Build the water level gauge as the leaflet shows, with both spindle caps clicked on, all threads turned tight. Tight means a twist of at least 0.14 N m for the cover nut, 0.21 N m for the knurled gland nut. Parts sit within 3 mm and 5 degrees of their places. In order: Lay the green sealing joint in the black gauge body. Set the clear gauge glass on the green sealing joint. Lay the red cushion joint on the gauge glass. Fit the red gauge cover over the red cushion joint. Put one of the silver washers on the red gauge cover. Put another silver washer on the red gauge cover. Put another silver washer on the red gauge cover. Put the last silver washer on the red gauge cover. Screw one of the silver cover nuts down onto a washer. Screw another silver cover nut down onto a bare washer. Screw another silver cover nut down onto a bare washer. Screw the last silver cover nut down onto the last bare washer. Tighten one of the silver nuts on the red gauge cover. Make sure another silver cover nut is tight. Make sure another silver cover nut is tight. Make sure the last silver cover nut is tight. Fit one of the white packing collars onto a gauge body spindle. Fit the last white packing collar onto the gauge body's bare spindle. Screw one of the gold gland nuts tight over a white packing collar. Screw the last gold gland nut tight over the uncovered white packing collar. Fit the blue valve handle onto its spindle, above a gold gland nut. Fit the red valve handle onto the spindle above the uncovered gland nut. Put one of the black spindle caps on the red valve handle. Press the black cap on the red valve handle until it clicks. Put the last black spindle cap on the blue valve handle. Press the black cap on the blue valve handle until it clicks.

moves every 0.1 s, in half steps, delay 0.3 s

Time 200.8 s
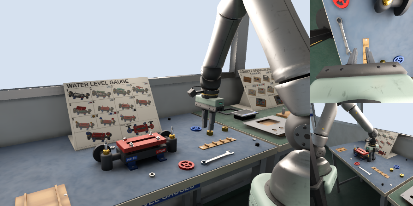C514 R558581465500600500444500583024e562460400

R610512544500474500500e554518545
R611512546502474500500
R607512547502474500500
R600516541500476500500
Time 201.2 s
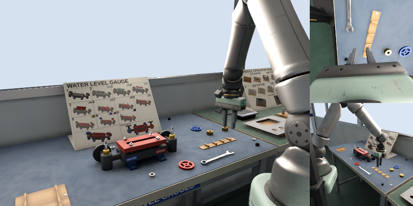C514 R582583475500600499428501570027e572463411

R585522534500480500500
R556526523502486500500
R529526511
R510516505500498498500
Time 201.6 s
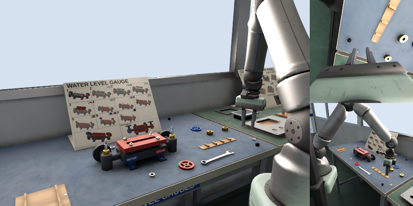C514 R606586485500600499416500554027e583469421

hold
hold
hold
hold
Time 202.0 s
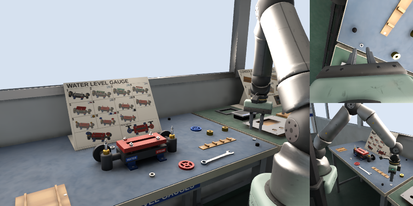C514 R615591488500600500413500549027e588473426

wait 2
R500516500500494500500
R500534500500490500500
R500546500500490500500
R500548500500490500500
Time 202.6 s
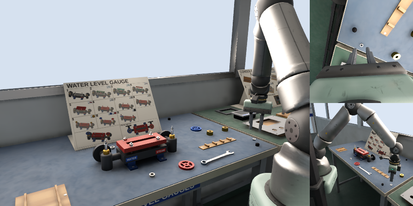C514 R615591488500600500413500549027e588473426

R500538500
R502526502
hold
R500504500
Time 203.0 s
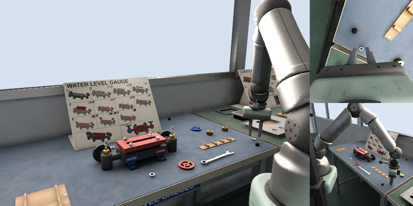C514 R614600488500600499409500542027e590478430

R498500500502500500472
hold
hold
hold
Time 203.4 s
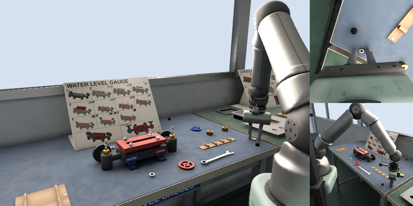C514 R615604489500600500409500541027e590479432

hold
hold
R490482497500494500500
R475464492500486500500
R446456485500470500500
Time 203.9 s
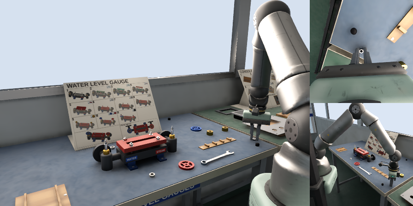C514 R615604489500600500409500541012e590479431

R420460479498454500500
R400462477498442500500
R391466474500438500500
R389468472500436500500
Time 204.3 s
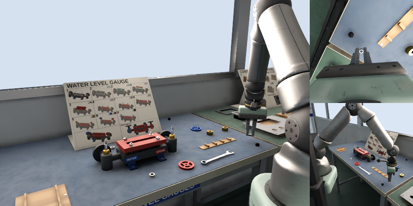C514 R606596486500600501403500525012e587474427

R387468472498434500500
R387470472498434500500
R387470472500436502500
R389468472500436502500
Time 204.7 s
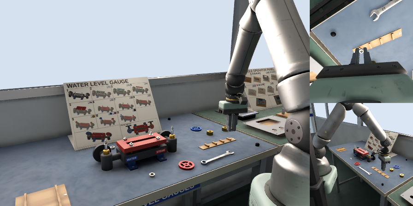C514 R582589481500600500403501477012e580467417

R389468472500436500500
R387468472500436500500e482492482
R387470472498436500500
R389470472498436500500
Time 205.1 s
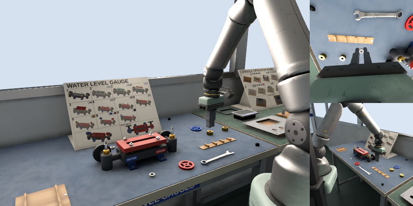C514 R557582474500600500426500432012e574462410

R387470472500436502500
R385468472500434502500
R389472472500436500500
R391480472500438500500
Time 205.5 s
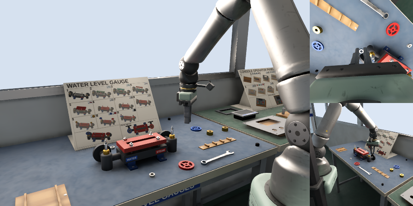C514 R531575468500600500468500405012e569461407

R397492475500442500500
R422514481500456502500
R449532487500470502500
R475538494
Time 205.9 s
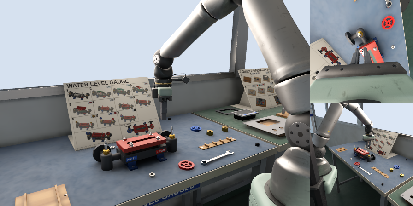C514 R507569462500600500517500401012e562463407

R492536499500496500500
R502522500
hold
hold
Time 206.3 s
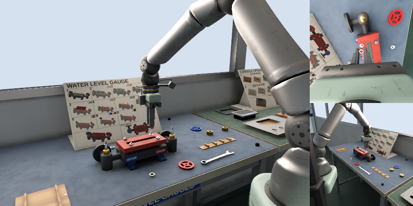C514 R497576459500600500535500406012e556468411

hold
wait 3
R500510500
R500520500
R500522500
